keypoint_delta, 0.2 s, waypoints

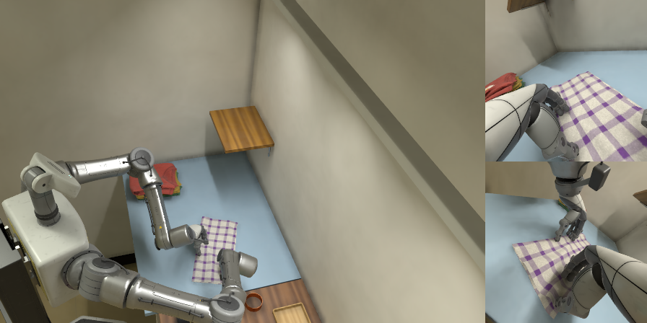R 56 1617 1072, -1 100 2, -39 -3 92, 37, tips 14 24 133, 25 76 135, 6 78 135, -11 74 131. L -54 1617 1201, 21 98 -1, -11 2 -99, 63, tips 12 -11 134, 25 -91 136, 6 -90 136, -12 -91 131. Base. Camera 2435, 5 68 73, 100 -7 0

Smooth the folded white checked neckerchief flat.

R500487499500501507503500498t500500500i500500501m500498500r500497500 L500502500499500494500501503t500500500i500500500m500499500r500500500 B500500500
